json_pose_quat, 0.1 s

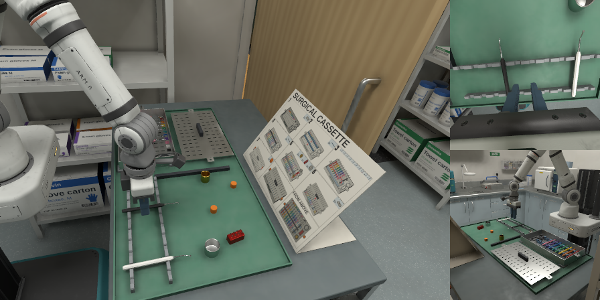R 430 -216 82, 0 1 -100, 0 -100 -1, 21. Base. Camera 436 -720 640, 29 75 -60, 95 -29 10
{"arm": {"position": [0.430, -0.216, 0.082], "rotation": [0.005, -1.000, -0.002, 0.000], "gripper": 0.021}, "base": [0.000, 0.000, 0.000]}

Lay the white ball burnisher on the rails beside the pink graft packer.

{"arm": {"position": [0.430, -0.270, 0.081], "rotation": [0.001, -1.000, -0.002, 0.001], "gripper": 0.022}}
